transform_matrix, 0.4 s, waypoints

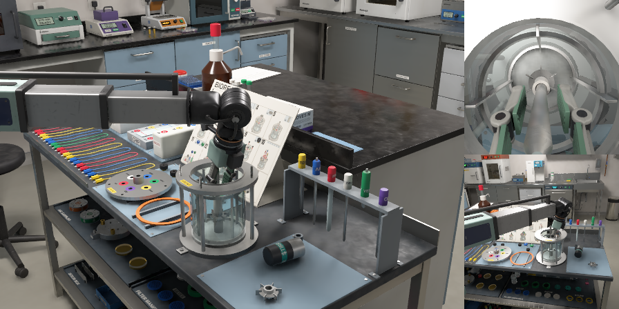R 664 -376 930, 1 33 -95, 100 0 0, 34. Base. Camera -18 -1361 1501, 55 75 -38, 80 -60 -2
matrix: 0.002 1.000 0.006 0.664 0.945 -0.003 0.327 -0.376 0.327 0.005 -0.945 0.930; gripper: 0.034
base: 0.000 0.000 0.000

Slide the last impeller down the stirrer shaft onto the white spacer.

matrix: 0.002 1.000 0.005 0.663 0.945 -0.003 0.327 -0.377 0.327 0.004 -0.945 1.032
